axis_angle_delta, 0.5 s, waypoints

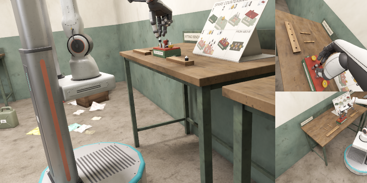R 493 -134 990, 4 2 -100, 91 41 5, 32, tips 21 40 176, 34 93 178, 9 93 178, -14 57 94, -31 56 84. Base. Camera -375 -1227 1058, 50 82 -28, 83 -55 -11

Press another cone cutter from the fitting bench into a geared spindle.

position: -0.1 0.0 -2.6; rotation: 0.72 0.66 0.21 0.1; gripper: 3.2; thumb: 0.0 0.0 0.1; index: -0.1 0.0 0.0; middle: 0.0 0.0 0.0; ring: 0.0 0.0 0.0; little: 0.0 0.0 0.0
base: 0.0 0.0 0.0
